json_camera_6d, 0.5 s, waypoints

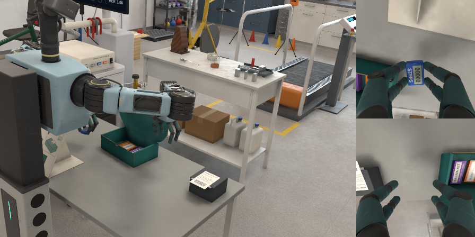R -53 77 1718, -7 91 42, -73 -33 60, 67, tips 18 -42 131, 19 41 131, -19 41 131, -19 -41 131. L -444 52 1907, -7 91 41, -88 -25 41, 31, tips 19 21 131, 19 -25 131, -19 -23 131, -19 24 131. Base. Camera 968, 7 -91 -41
{"right": {"position": [-0.053, 0.077, 1.718], "rotation": [-0.679, 0.263, -0.685, -0.731, -0.329, 0.598], "gripper": 0.067, "thumb": [0.018, -0.042, 0.131], "index": [0.019, 0.041, 0.131], "middle": [-0.019, 0.041, 0.131], "ring": [-0.019, -0.041, 0.131]}, "left": {"position": [-0.444, 0.052, 1.907], "rotation": [-0.476, 0.335, -0.813, -0.877, -0.254, 0.408], "gripper": 0.031, "thumb": [0.019, 0.021, 0.131], "index": [0.019, -0.025, 0.131], "middle": [-0.019, -0.023, 0.131], "ring": [-0.019, 0.024, 0.131]}, "base": [0.000, 0.000, 0.000]}

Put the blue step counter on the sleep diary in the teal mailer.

{"right": {"position": [-0.052, 0.077, 1.718], "rotation": [-0.680, 0.263, -0.685, -0.730, -0.330, 0.598], "gripper": 0.067, "thumb": [0.018, -0.042, 0.131], "index": [0.019, 0.042, 0.131], "middle": [-0.019, 0.041, 0.131], "ring": [-0.019, -0.041, 0.131]}, "left": {"position": [-0.292, 0.043, 1.911], "rotation": [-0.652, 0.274, -0.707, -0.755, -0.318, 0.574], "gripper": 0.017, "thumb": [0.019, 0.010, 0.127], "index": [0.019, -0.008, 0.126], "middle": [-0.019, -0.007, 0.126], "ring": [-0.019, 0.008, 0.126]}, "base": [0.000, 0.000, 0.000]}
